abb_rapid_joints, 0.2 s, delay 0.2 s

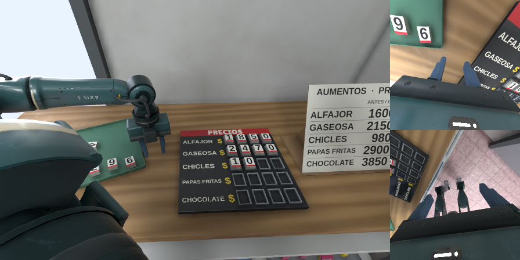R joints 112 38 -91 109 -69 96 -108, 396 -129 273, 0 0 -100, 0 -100 0, 110. L joints 90 93 -101 122 -97 79 85, 326 413 81, 2 0 -100, 83 -56 2, 42. Torso joints 421. Base. Head 40 40. Camera 95 55 508, 59 49 -64, 64 -77 0
T_ROB_R: MoveAbsJ [112.0,38.5,-90.7,109.4,-69.3,96.3,-107.9], vmax, fine, tool0;
T_ROB_R: g_MoveTo 110.0;
T_ROB_L: MoveAbsJ [89.6,93.1,-101.1,121.6,-96.6,79.1,85.1], vmax, fine, tool0;
T_ROB_L: g_MoveTo 41.8;
Set_torso [420.6];
Set_base [0.0,0.0,0.0];
Set_head [40.1,40.1];

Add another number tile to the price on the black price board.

T_ROB_R: MoveAbsJ [111.9,38.5,-90.7,109.4,-69.4,96.3,-107.9], vmax, fine, tool0;
T_ROB_L: MoveAbsJ [90.6,110.8,-103.7,119.2,-97.1,78.0,70.3], vmax, fine, tool0;
